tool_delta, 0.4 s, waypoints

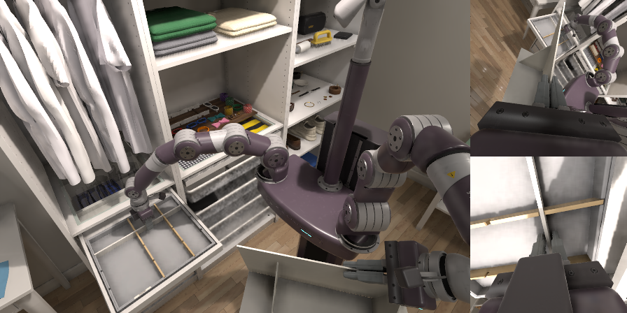R -400 937 715, 0 100 0, -63 0 78, 17. L 204 497 264, -63 65 42, 17 -41 90, 7. Base. Camera 959, -2 63 78, 100 4 0

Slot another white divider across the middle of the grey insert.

R500500470500500500500 L500501499500500500493 B500500500
